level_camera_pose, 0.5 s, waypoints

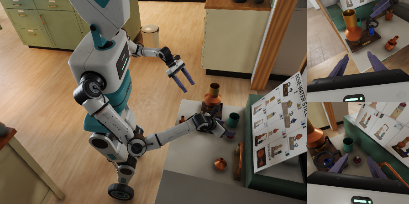R 318 941 732, 66 67 35, 47 0 -88, 76. L 150 915 1052, 54 72 -43, -62 0 -78, 76. Base. Camera 1050, -6 70 71, 100 8 0
R579735433566567535547500412076 L538729513554572457438500422076 B500500500

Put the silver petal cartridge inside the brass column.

R580738433566567535547500412042 L537729513
